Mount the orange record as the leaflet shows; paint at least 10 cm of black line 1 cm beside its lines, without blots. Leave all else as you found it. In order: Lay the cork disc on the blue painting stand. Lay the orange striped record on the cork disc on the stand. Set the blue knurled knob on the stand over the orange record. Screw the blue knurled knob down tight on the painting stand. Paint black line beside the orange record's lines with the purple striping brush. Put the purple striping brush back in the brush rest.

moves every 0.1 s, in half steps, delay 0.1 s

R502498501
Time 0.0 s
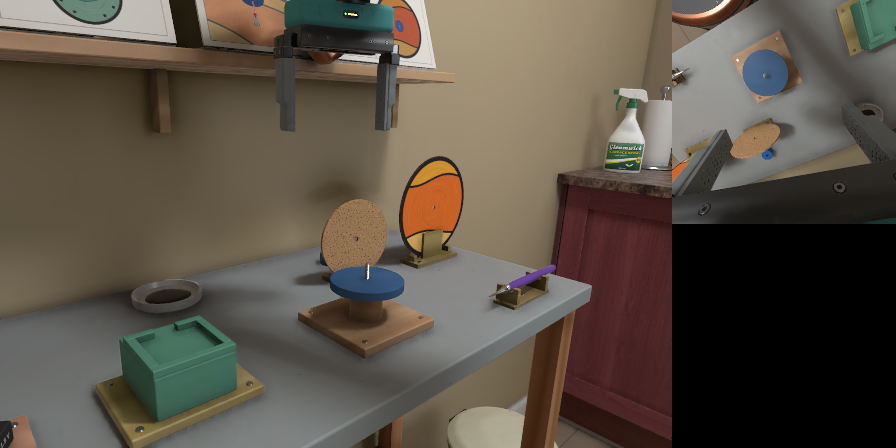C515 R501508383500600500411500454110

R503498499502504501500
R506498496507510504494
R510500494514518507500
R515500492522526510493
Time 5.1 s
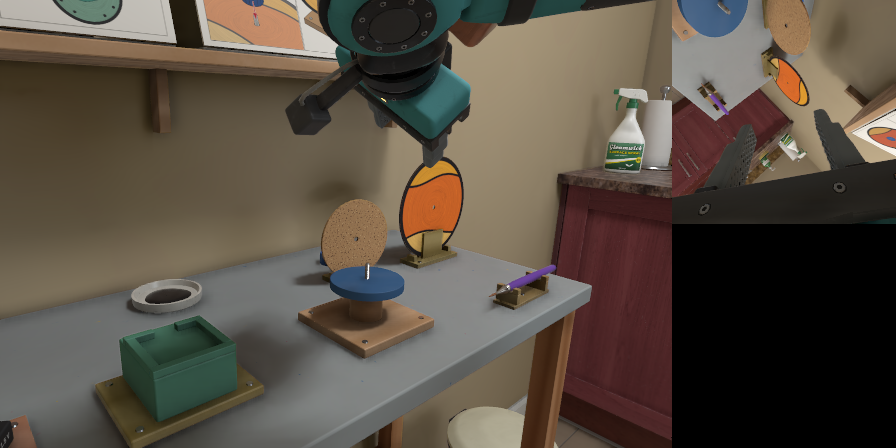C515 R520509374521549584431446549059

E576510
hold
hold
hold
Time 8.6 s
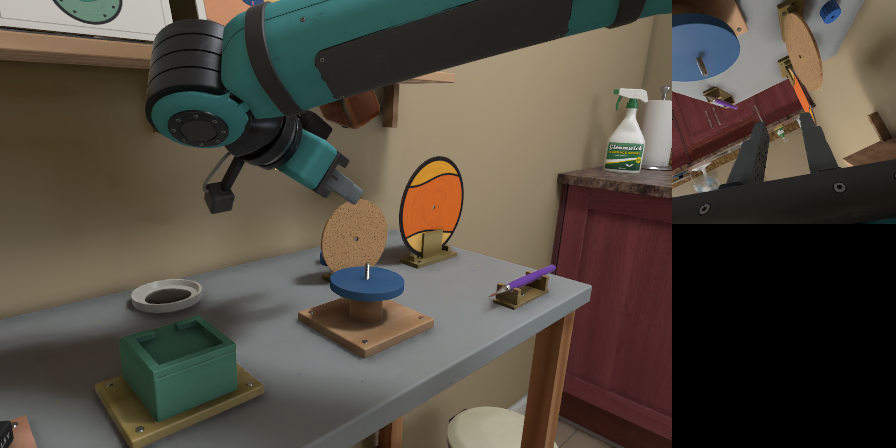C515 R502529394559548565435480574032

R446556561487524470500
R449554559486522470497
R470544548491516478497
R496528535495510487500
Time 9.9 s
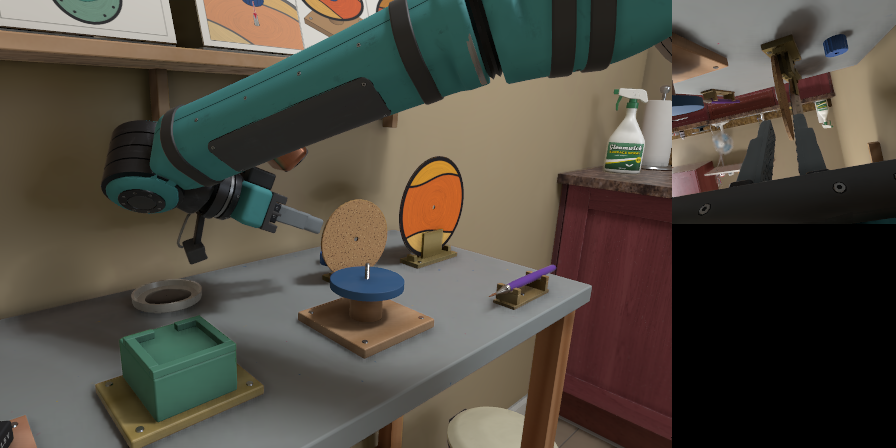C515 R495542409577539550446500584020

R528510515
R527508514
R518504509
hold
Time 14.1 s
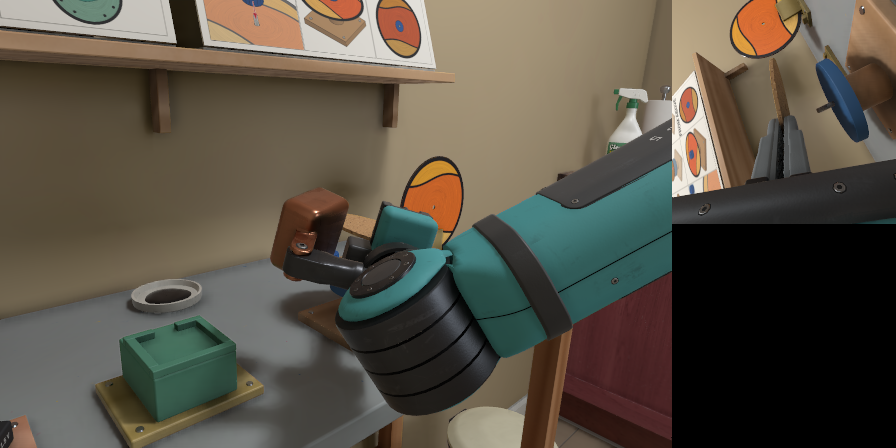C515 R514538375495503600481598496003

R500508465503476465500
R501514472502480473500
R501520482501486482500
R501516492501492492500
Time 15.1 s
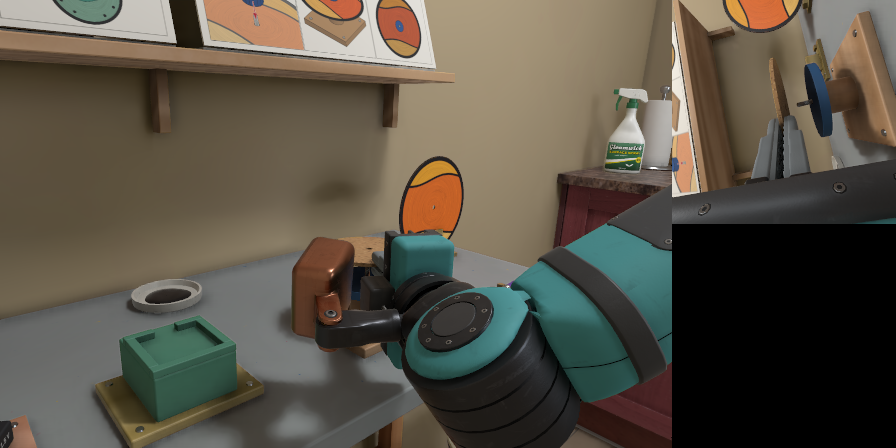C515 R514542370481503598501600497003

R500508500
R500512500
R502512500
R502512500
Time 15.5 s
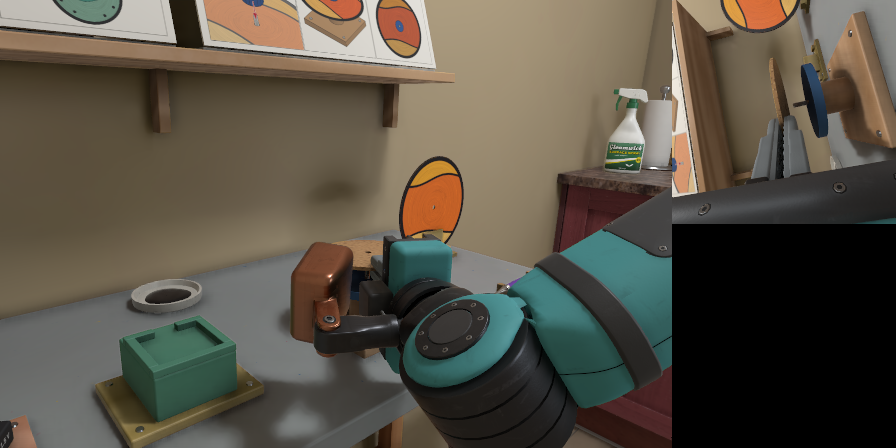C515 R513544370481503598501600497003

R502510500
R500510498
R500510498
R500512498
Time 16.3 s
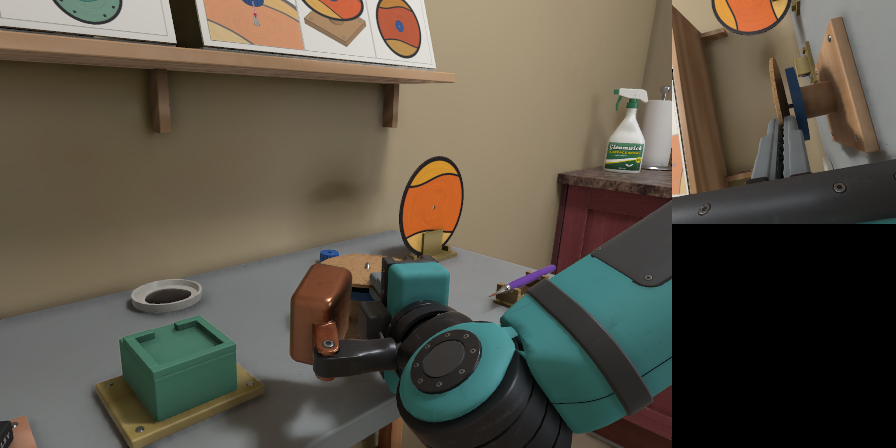C515 R513548370481503598500600497003

R502508500
hold
R502500498
hold
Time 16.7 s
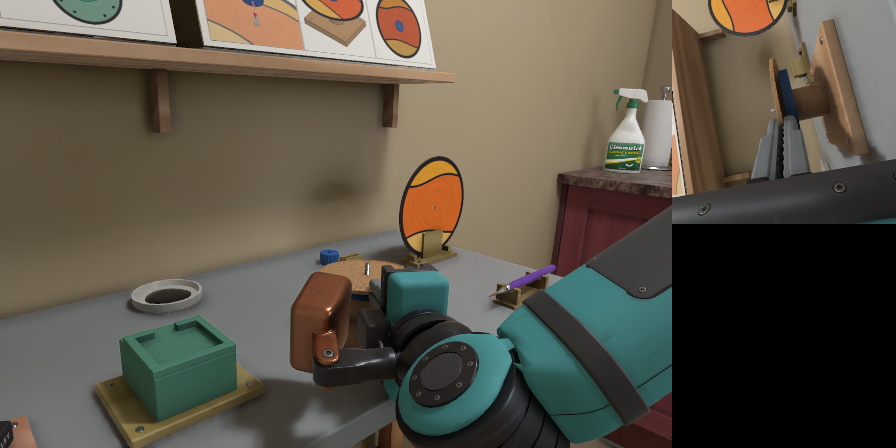C515 R513550370481503598500600497003

hold
R502498498498500500517
hold
hold
hold
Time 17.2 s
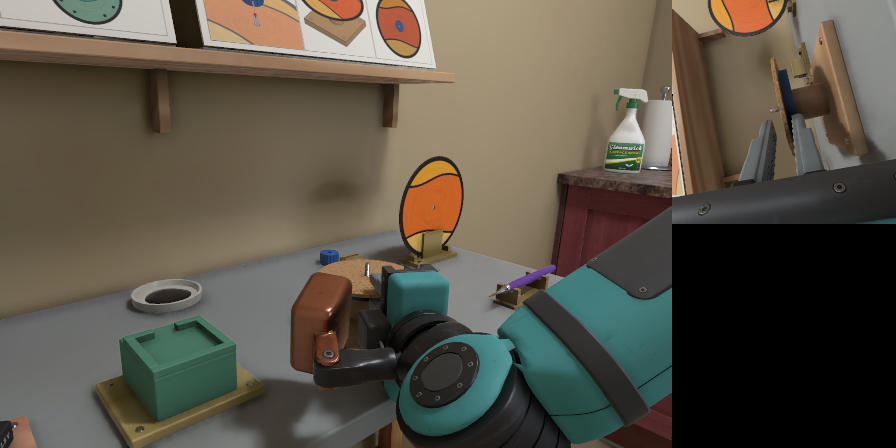C515 R513550370481504598501600496020

hold
hold
R506498481500500500504
R509496463502502500508
R514488448501504506500
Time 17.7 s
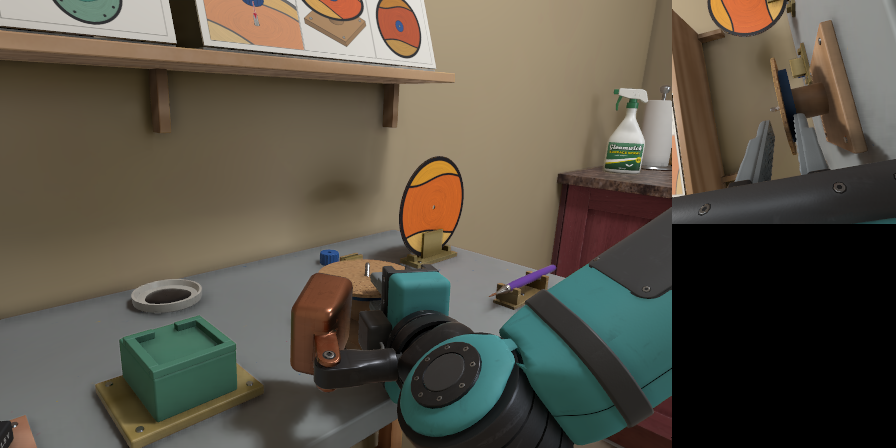C515 R514550367481504598501600496028

R514478452502510513500
R513464480501516521500
R507456515503522528500
R506450540504526535500
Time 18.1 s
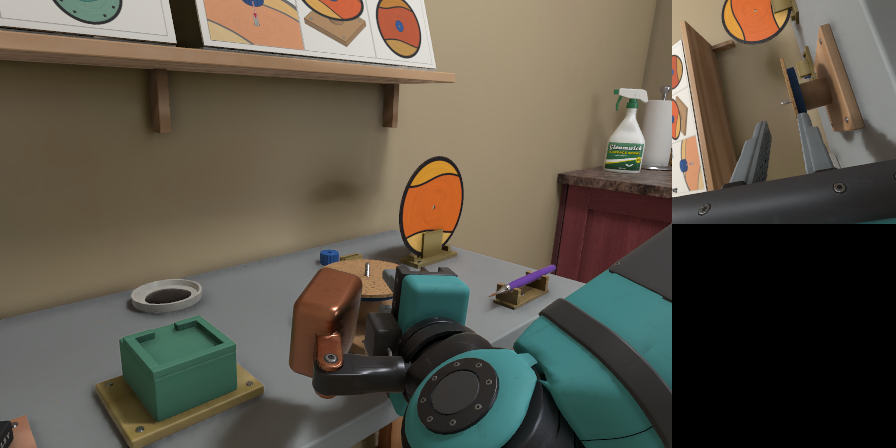C515 R516545363489501599489599497028

R506450547503528535500
R504450545504528535500
R504452547504528535500
R505456547505528536500
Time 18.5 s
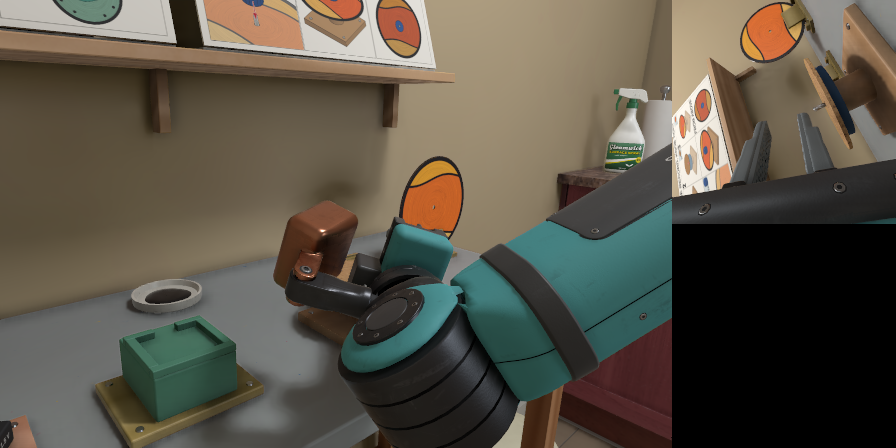C515 R516536371506499600468595503028

R506458547506526535500
R505460547506526533500
R506460546506526534500
R505464546506526534500
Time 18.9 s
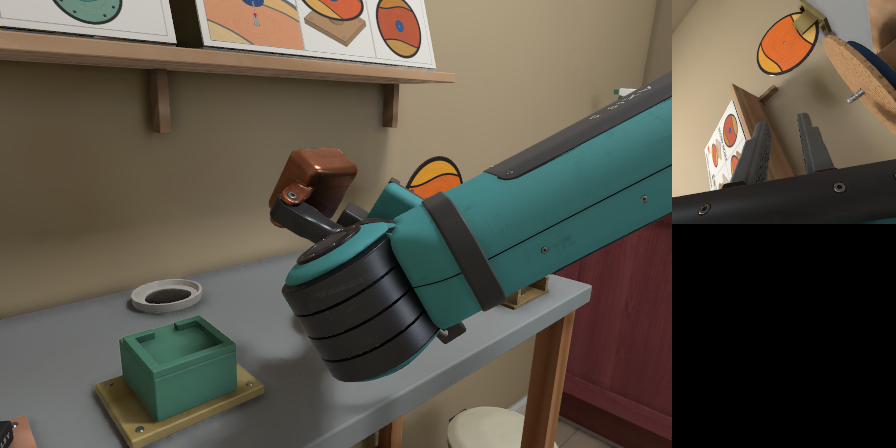C515 R517530380523499597450585513028

R505466546507526535500
R507468548505526536500
R507472548506526536500
R508476548508526535500
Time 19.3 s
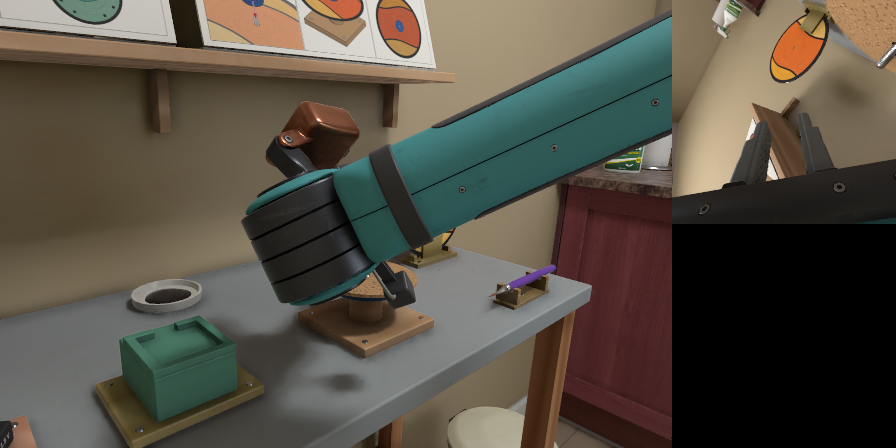C515 R517524389539503592435572525028

R505480547508526535500
R504484549508526535500
R505488549509524535500
R508494550510524534500
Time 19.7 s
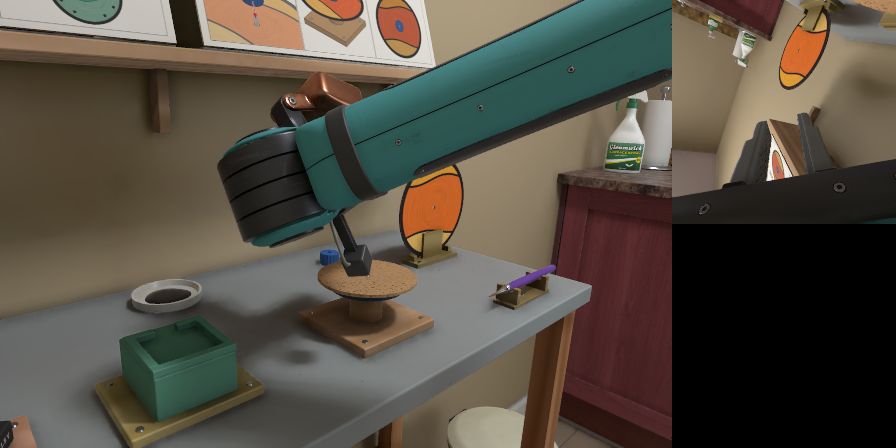C515 R518521398552509585426555539028

R508500553510524534500
R508508554511524534500
R508516552512524534500
R508524553513524533500
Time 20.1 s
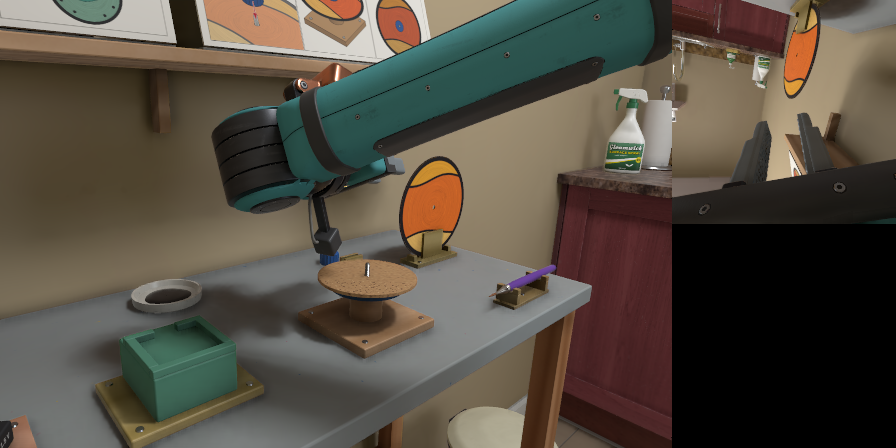C515 R519523408561516577423535554028

R508526555512526535500
R508528556513526534500
R508528555514524534500
R511530557514524535500
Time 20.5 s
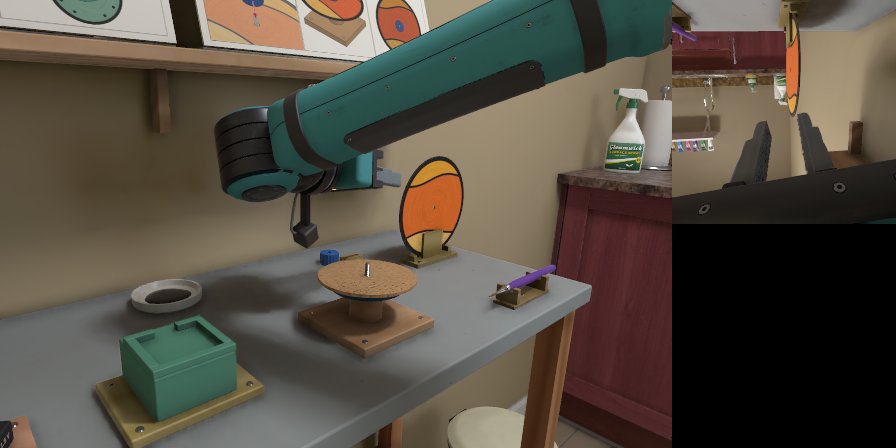C515 R520528418569524568428514568028

R512530557512522532500
R518526549508516524500
R524518538505508512500
R521506521
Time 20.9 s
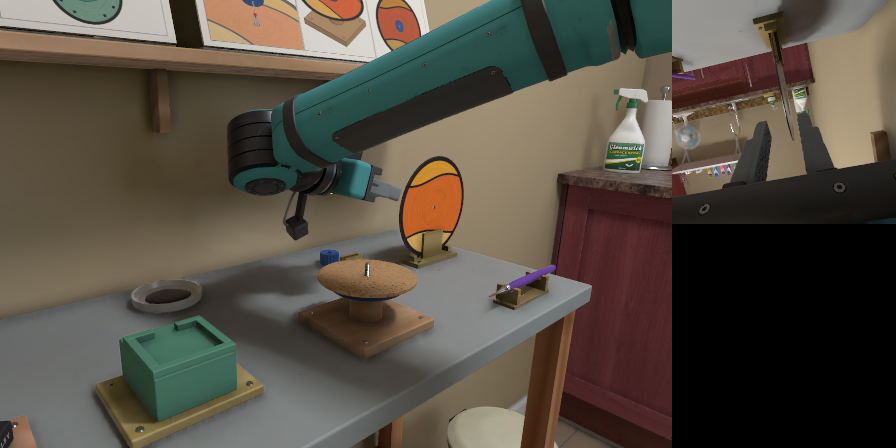C515 R522534427572531562435499576028

R512500507
R504498500500500500500
hold
R503498499
R504498500500500500496
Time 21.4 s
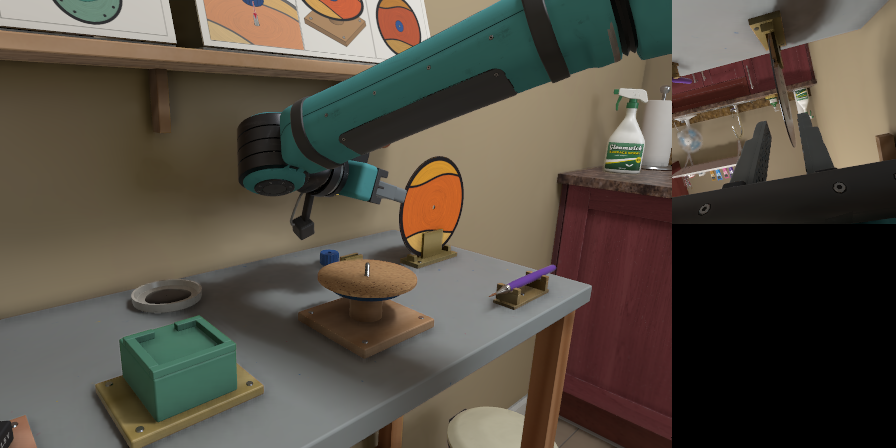C515 R524534428572531562435499576028

R514502508
R524506518502500501496
R531510523
R532510524500500500496
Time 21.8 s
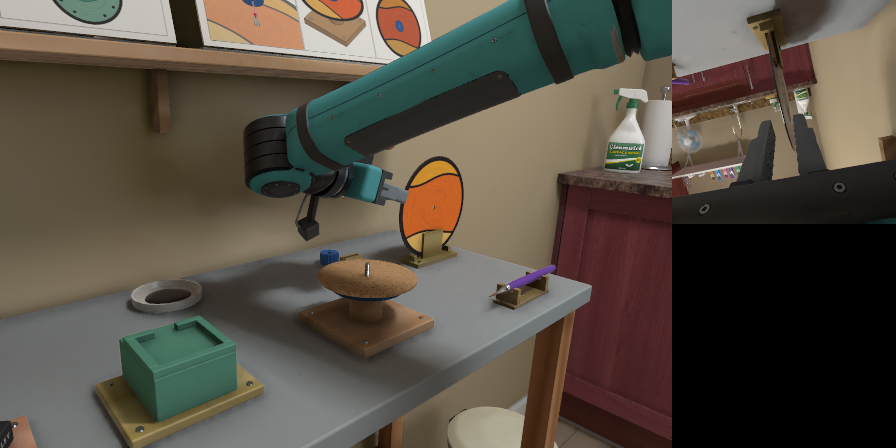C515 R527535431572531562435498576020

R529510522
R527508521
R519506515
hold
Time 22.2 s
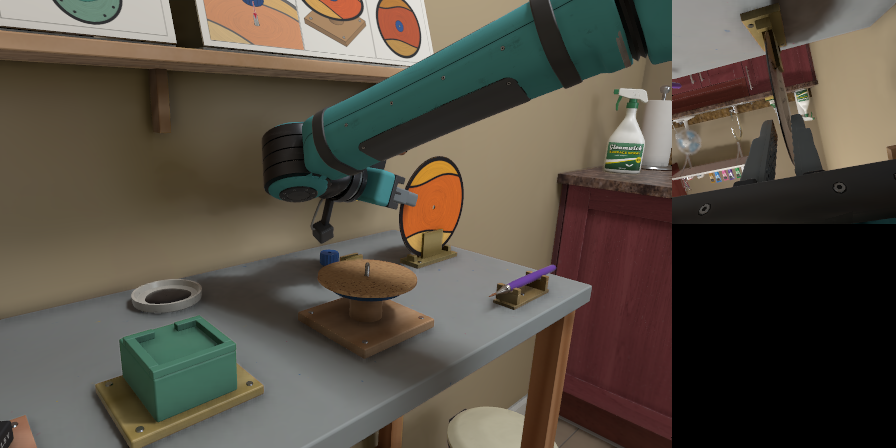C515 R531537435572531562435499576016

hold
R503498499500500500484
hold
hold
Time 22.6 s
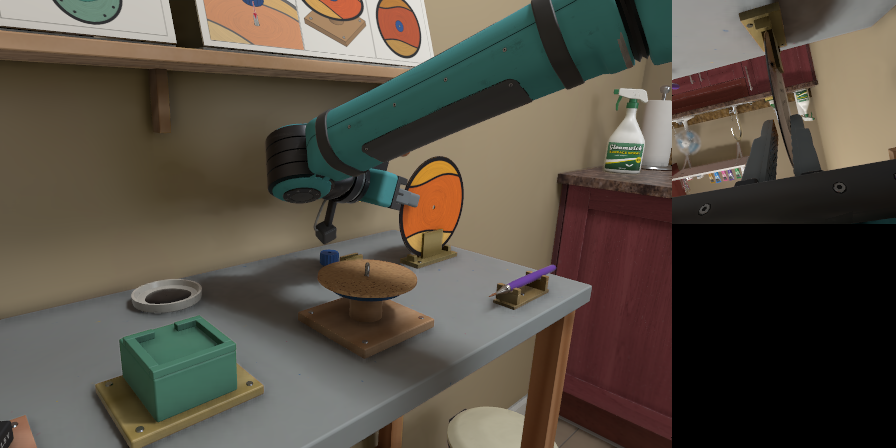C515 R532537435572531562435499576001

hold
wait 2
R503484499
R503472499
R503454499
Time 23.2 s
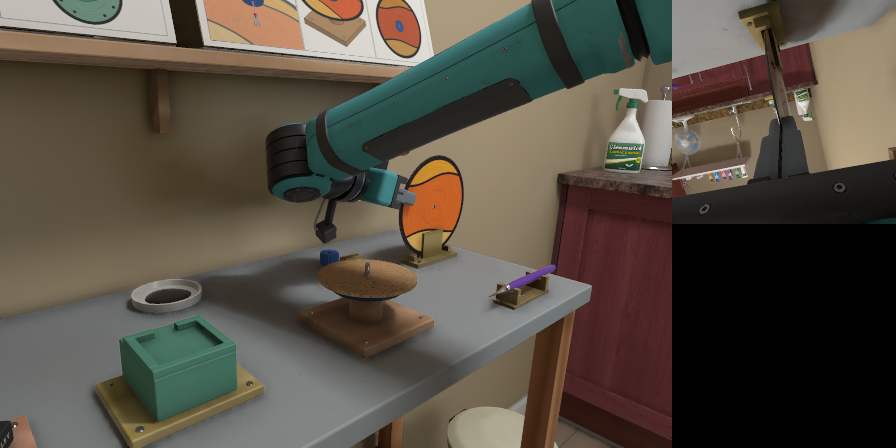C515 R532536435572531562435499576001

R504442497
R502430496501498498500
R502428492499496493500
R500442484496488482500
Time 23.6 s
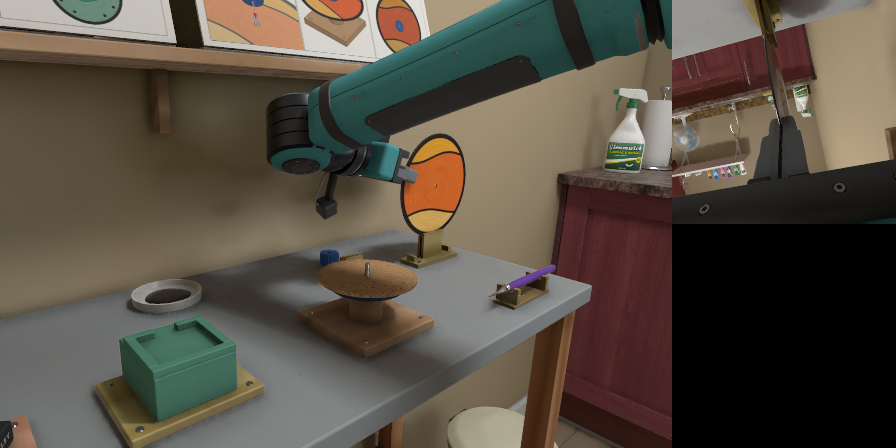C515 R531525435572530563434500575001

R497462476492482473500
R495480469491478467500
R494488468491478464500
R495492468491478463500
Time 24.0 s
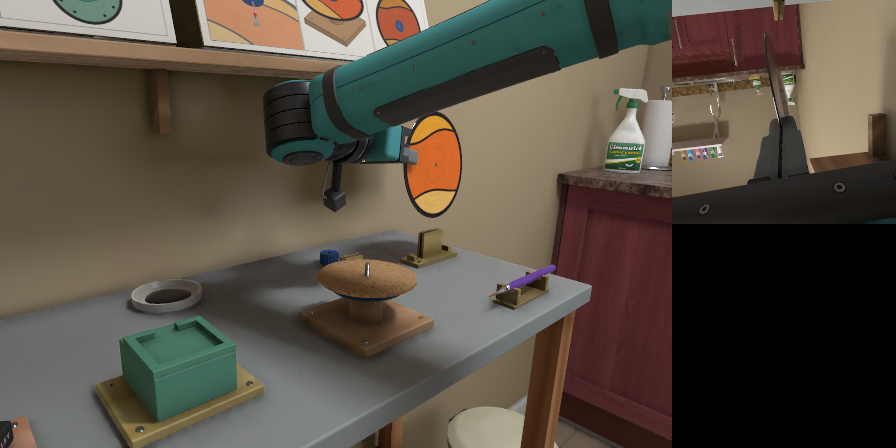C515 R530520431569522569428514568001

R494494467492476463500
R493496465490476463500
R493496464490476464500
R492496462491478464500
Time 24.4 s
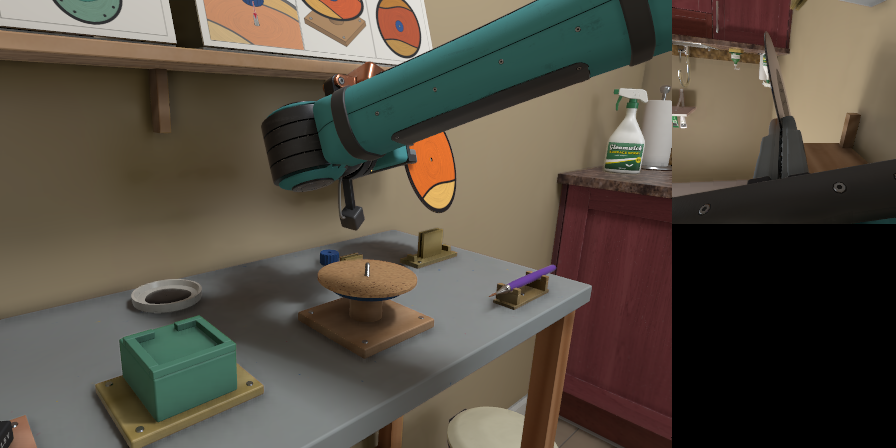C515 R529519424561510579425538554001

R491498461490476465500
R491500459491476465500
R491502456492476465500
R491506455493476465500
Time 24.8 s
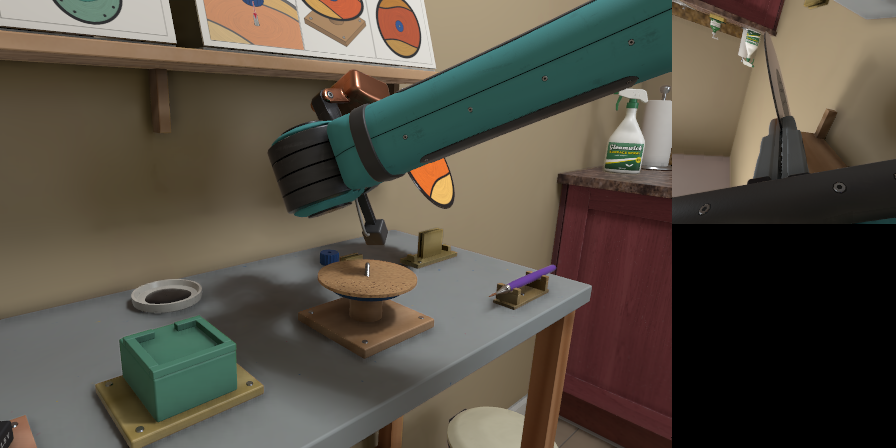C515 R526520417550502587428557540001

R490506453493476465500
R490508452492476466500
R489510450491476464500
R488512446492476464500
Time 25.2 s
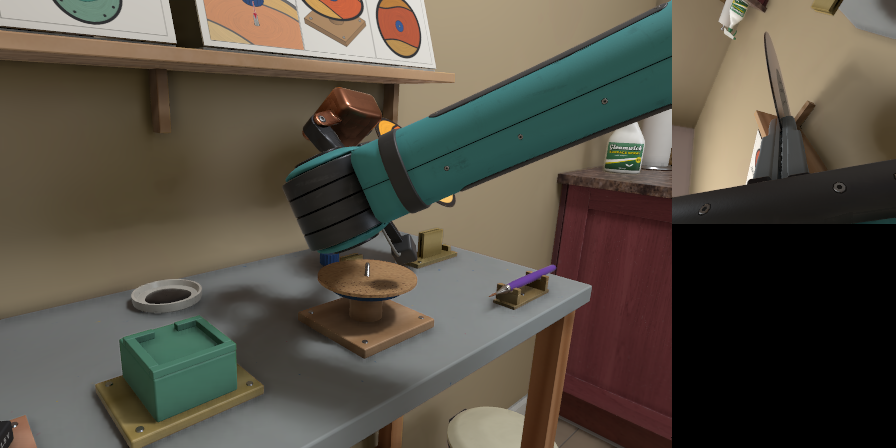C515 R524521409538497592437572528001

R489514443492476464500
R488518438494476466500
R487522437494474466500
R486524432494474466500
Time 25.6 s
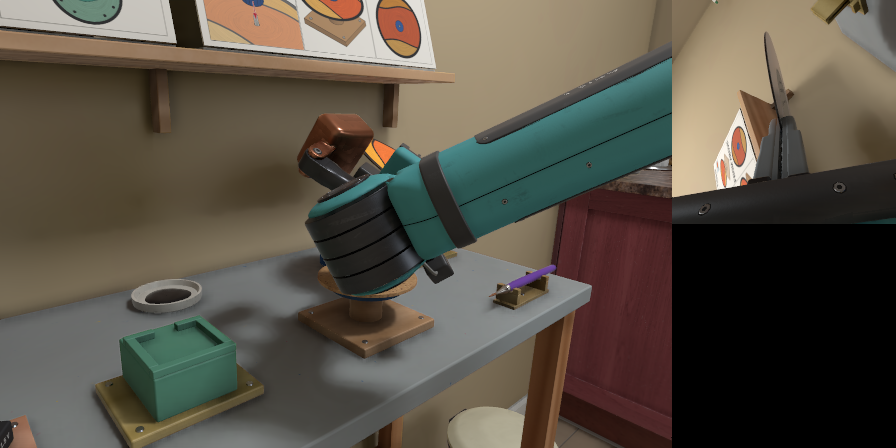C515 R522524399523495597451586516001

R485526428494474466500
R485530425494474466500
R485532424493474466500
R486534422492474466500
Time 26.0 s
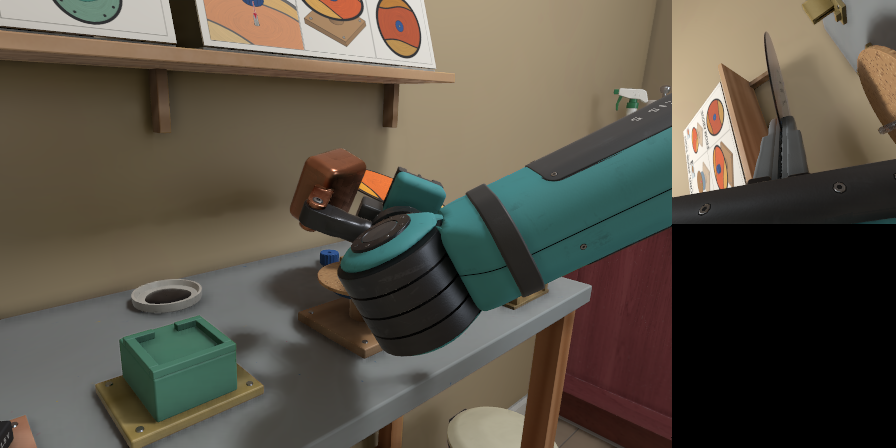C515 R519530386505495600470595506001

R485534421493474465500
R485534421494474465500
R486534425495476468500
R490534441496482476500
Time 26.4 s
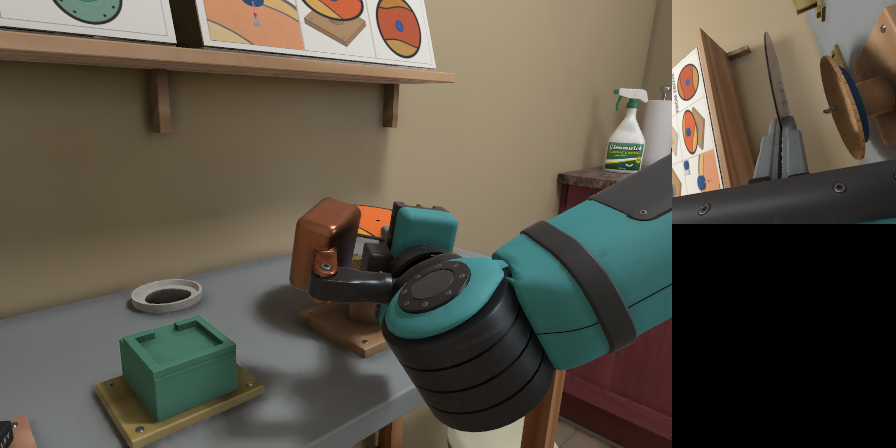C515 R515537370487501599493600498001

R494532464496488485500
R497522484
R499508494499498498500
hold
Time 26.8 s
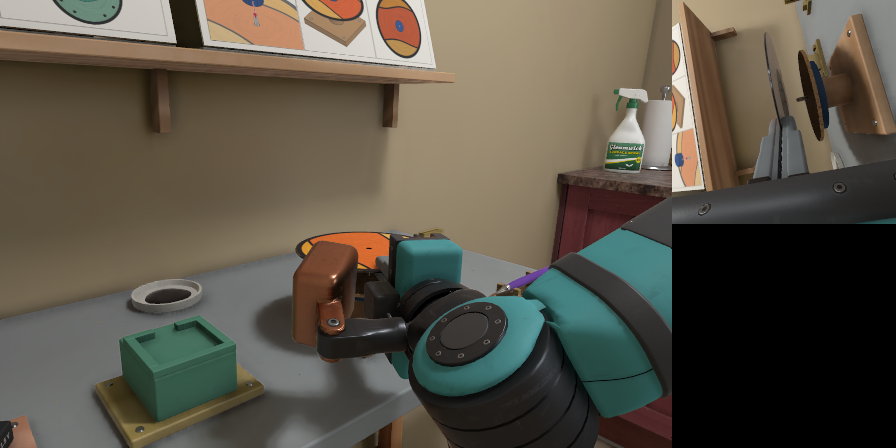C515 R514542365481504598501600497001

hold
hold
R502500500
R502506500
R502510500
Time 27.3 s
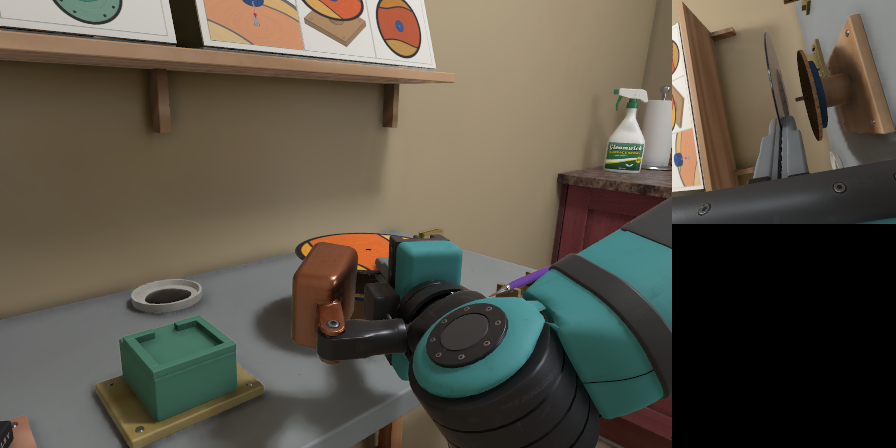C515 R514542365481504598501600496001

R502512498
R502510498
R500510498
R500510498
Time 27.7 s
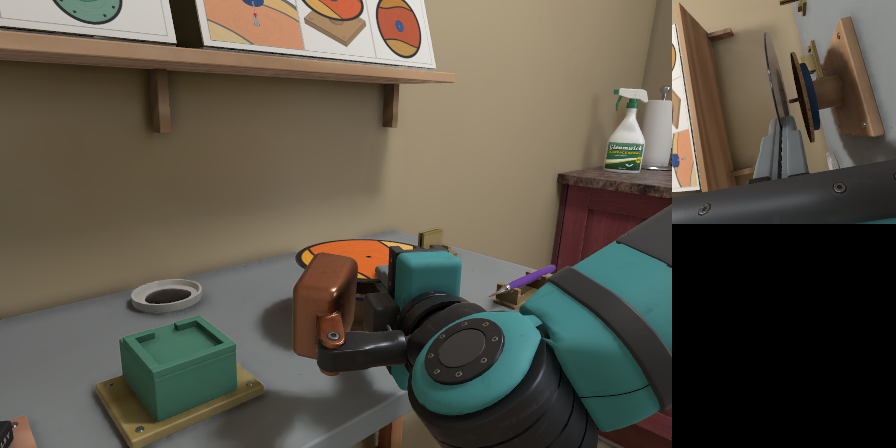C515 R514544365481504598501600496001

R500512498
R502512498
R502512500
R502512500
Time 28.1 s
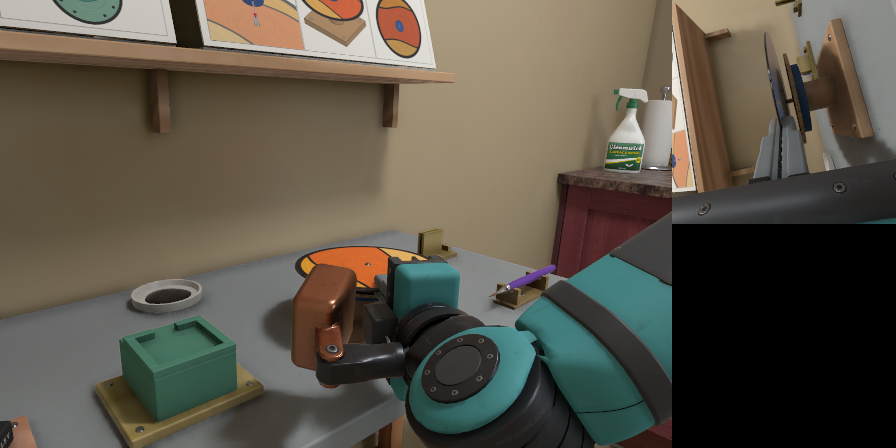C515 R514547365481504598501600496001

R502512500
R502508498
hold
hold
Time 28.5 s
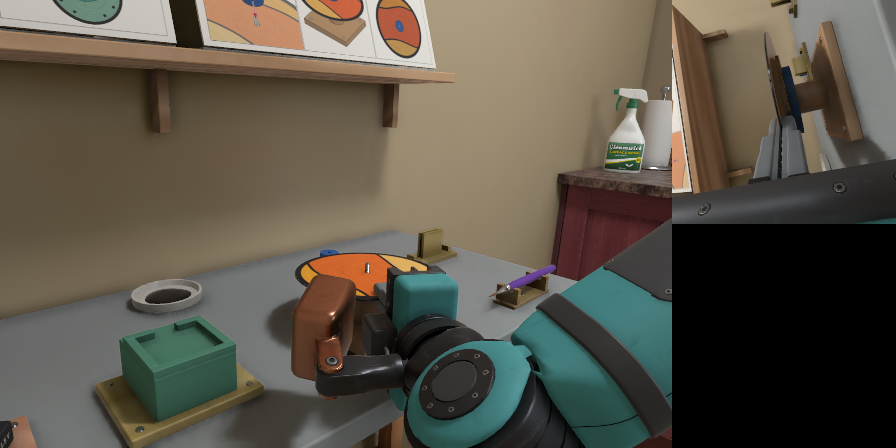C515 R514549365481504598501600497001

hold
R502498498500500500519
hold
hold
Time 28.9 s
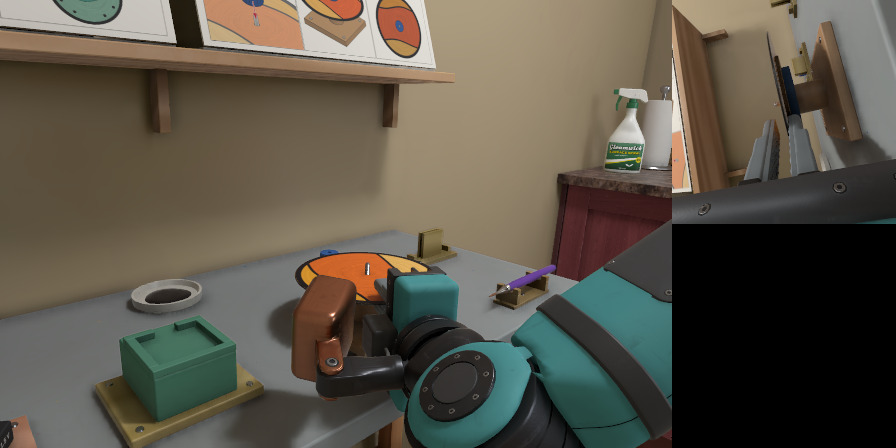C515 R514549365481504598501600496020

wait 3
R506498481500500500504
R507494463500500500510
R503484444497500504500
R493470442492502509507
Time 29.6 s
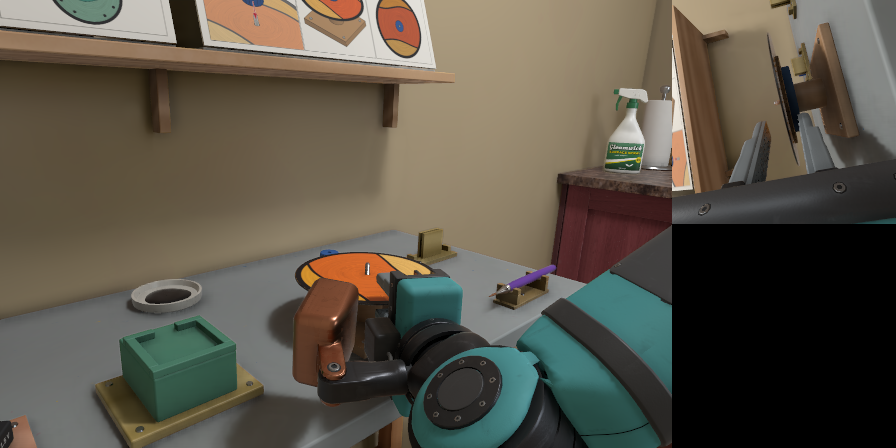C515 R515549363481504598501600496030

R472448469482504516500
R453430504474504521505
R443424535467506525500
R445430546465506527504
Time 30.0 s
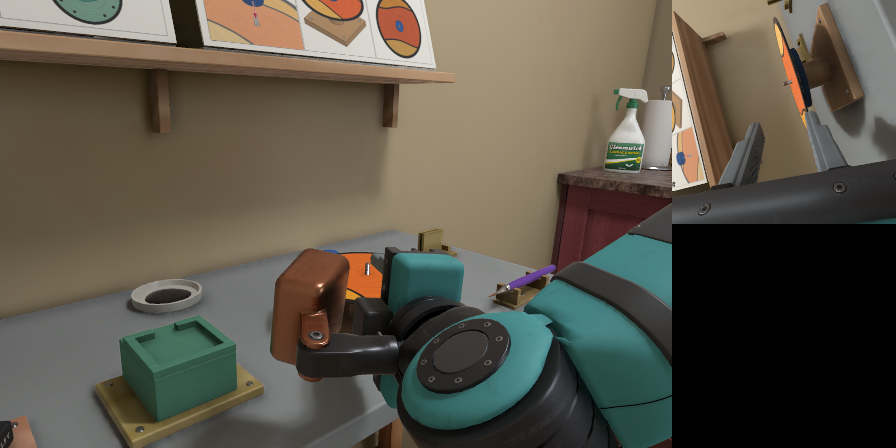C515 R509540357483513598491598485042

R453444552464506527500
R459456558465506526503
R468470564464504525500
R475480570464506524500
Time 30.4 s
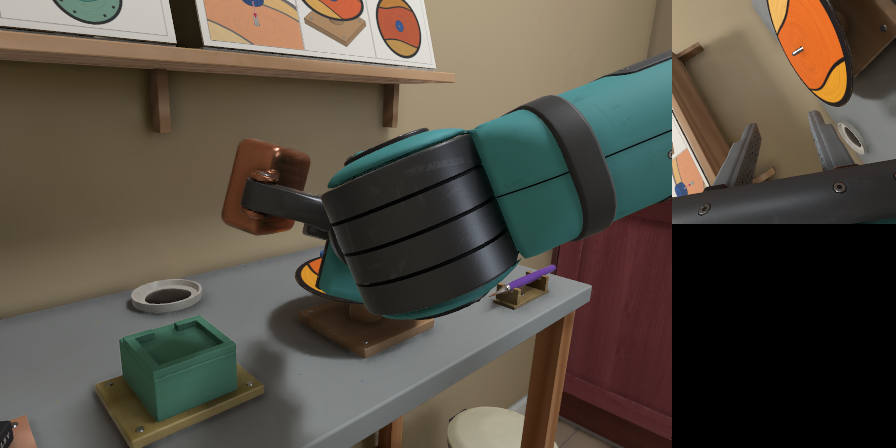C515 R500530367483532593474590464049

R483492575463506523500
R487500577463506522503
R494510581462506522500
R500518586463506522500
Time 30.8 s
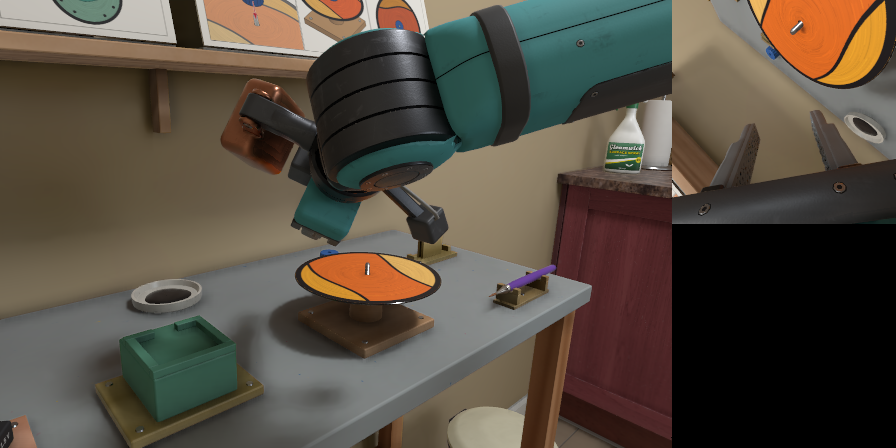C515 R497529381481551584461575446052

R507530590462506521500
R509536594462506520500
R516542597460506521500
R517544597460506520500
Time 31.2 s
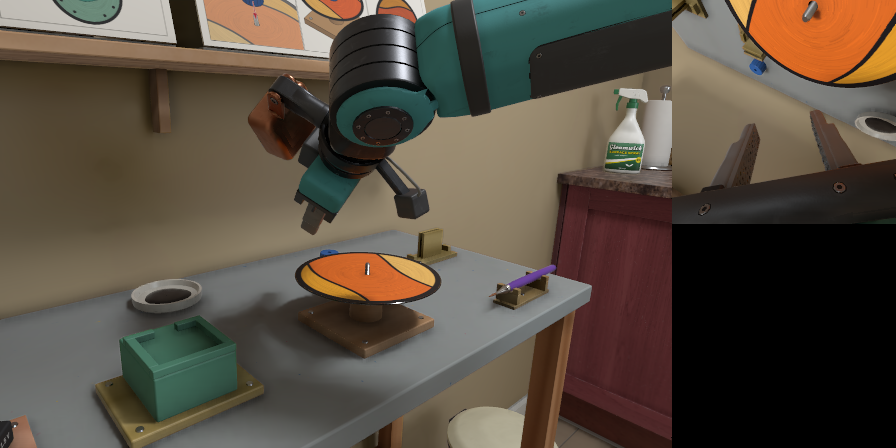C515 R497535397477567571450554432052

R519546597460506520500
R518546597461506518500
R518546599462506519500
R518546599462506519500
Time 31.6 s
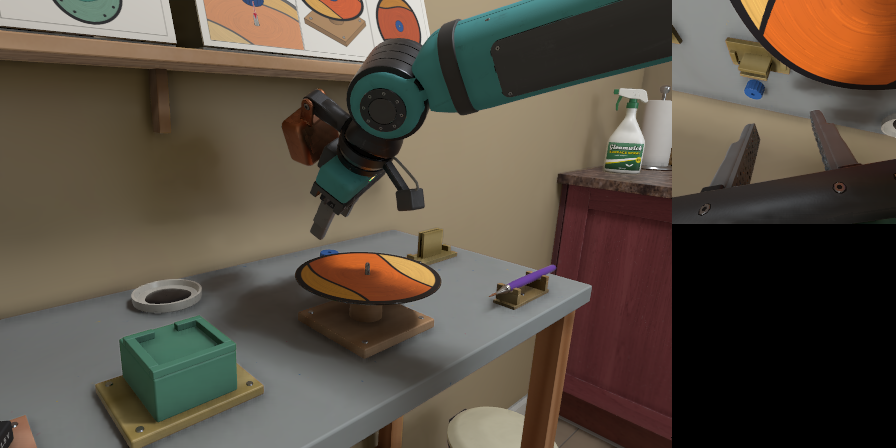C515 R500543413471578555443532424052

R516546598462506519500
R513546592463506517500
R506544568473504513500
R496536541
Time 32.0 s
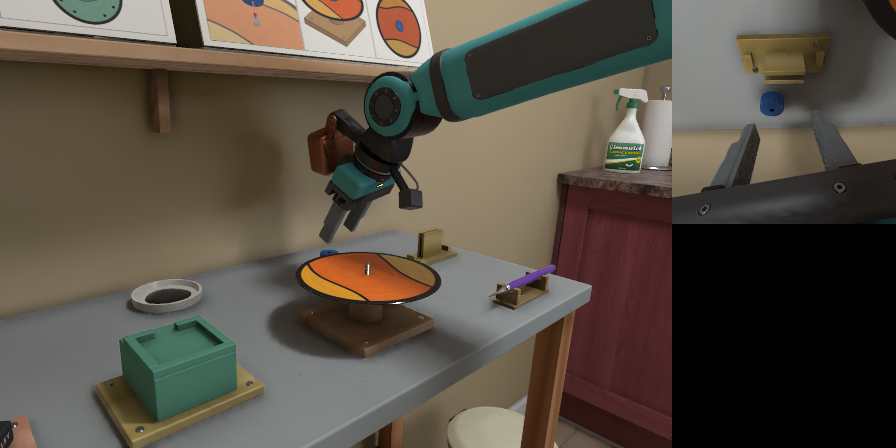C515 R502553432463586534438504422052

R494522514
R497508503
hold
hold
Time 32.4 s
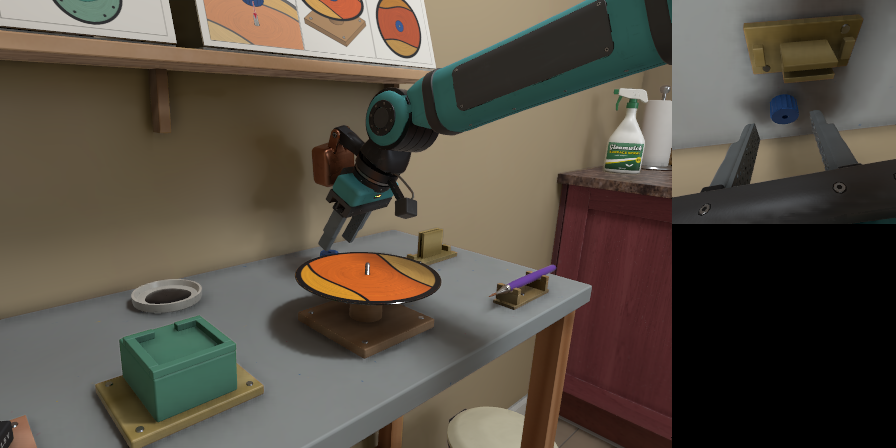C515 R502557436461587532437500422052

R496508504500502500495
R490518507499502501492
R486526509
R487524507500500500497
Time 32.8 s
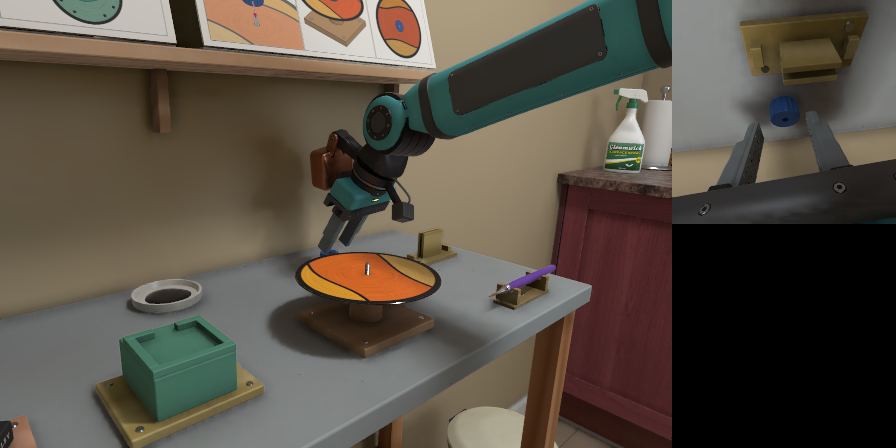C515 R500560437461587531436499423044

R490524507
R490522507
R494514506
hold
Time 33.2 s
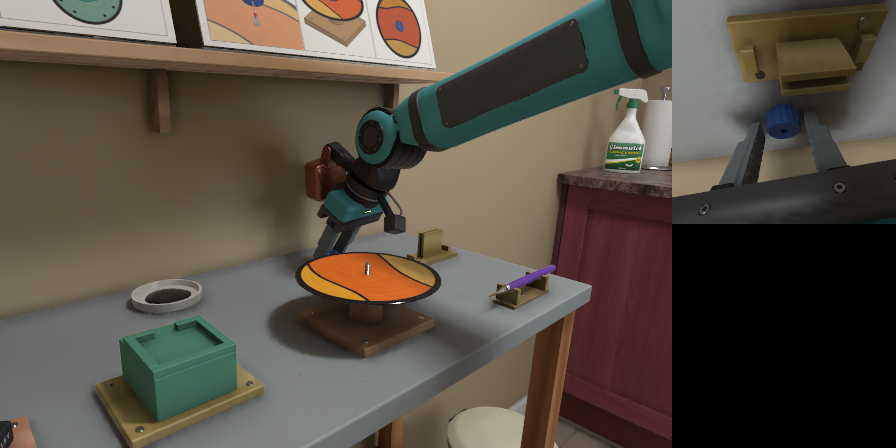C515 R498564439462587531437500423041

hold
R501496499501500501478
R501498499
hold
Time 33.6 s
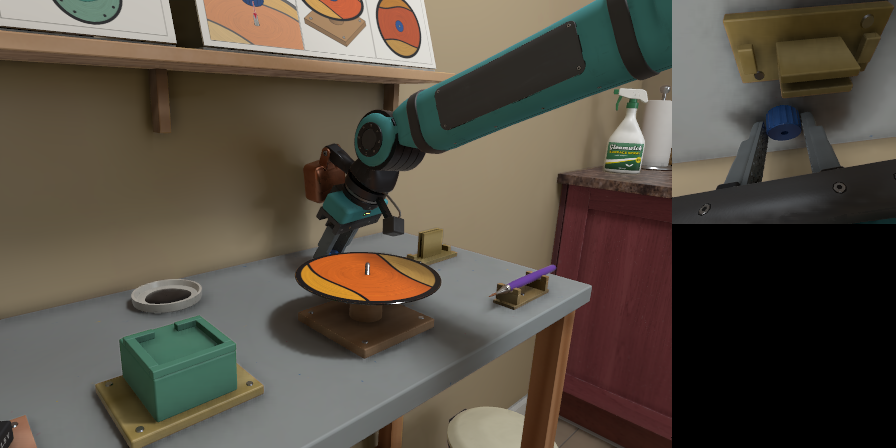C515 R498564439461586532437500423029

hold
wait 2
R504484496
R507468493501498499500
R508450483508490497500
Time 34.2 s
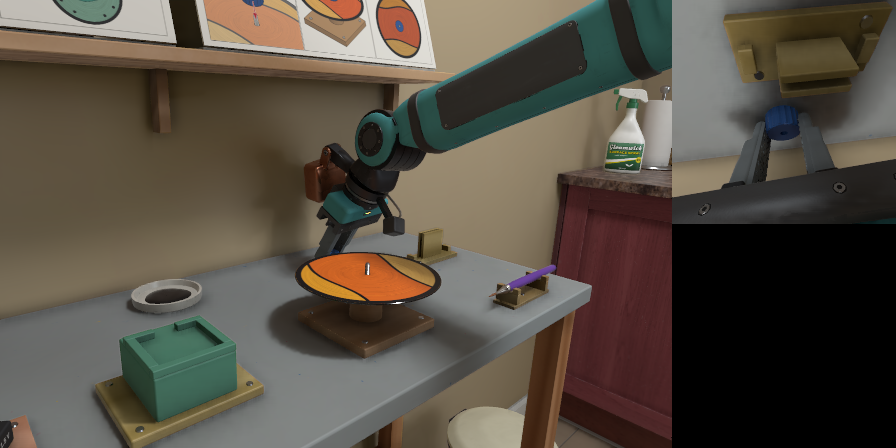C515 R498562438461586532437500423029

R507442473515480493500
R504446465521474490500
R503452462526470490500
R504458459525468489500
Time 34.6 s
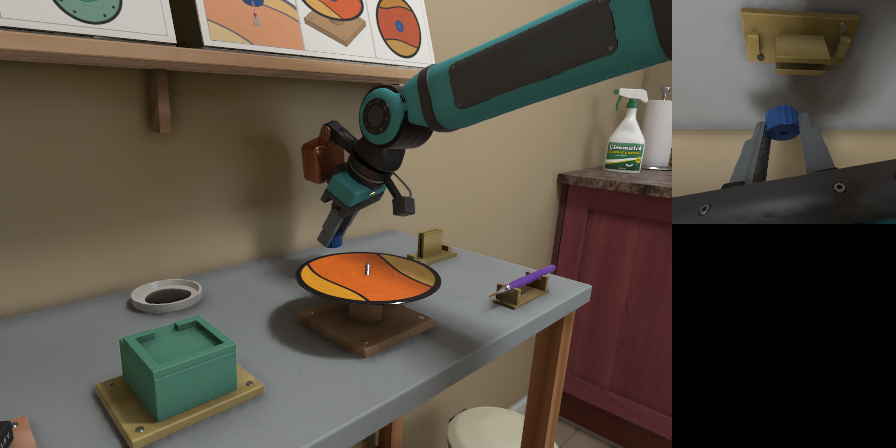C515 R499554434461585536447511416029

R504458453524468489500
R506458447520466490500
R506458439518464491500
R510460425512462493500
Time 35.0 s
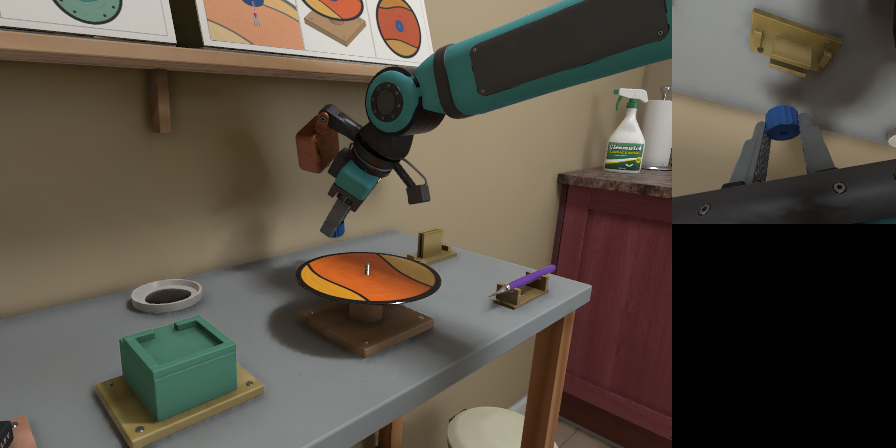C515 R500546424458582540469528409029

R514460412505462493500
R522468397492462497500
R526474389480466498500
R530482386471470500500
